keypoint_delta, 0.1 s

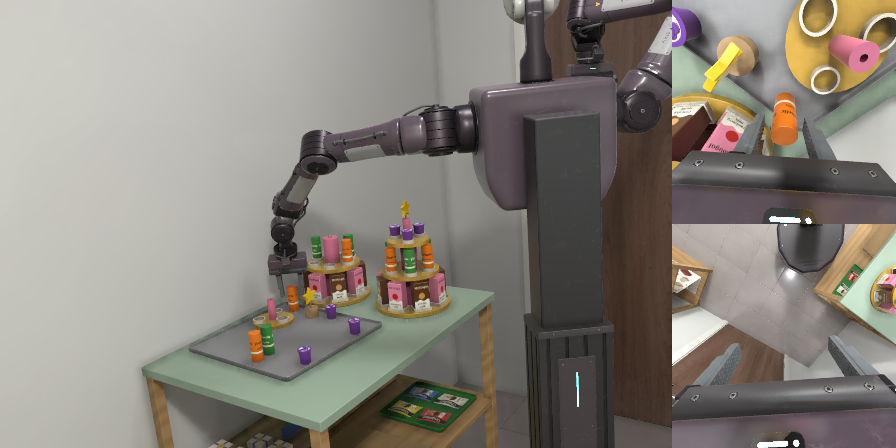R 679 208 1919, 0 100 0, -100 0 -1, 110. L -200 666 1964, 1 98 21, -100 0 3, 48. Base. Camera 730, -2 23 97, 99 10 0

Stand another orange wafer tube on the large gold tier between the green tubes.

R500500499 L500504499521499501477500502 B500500500
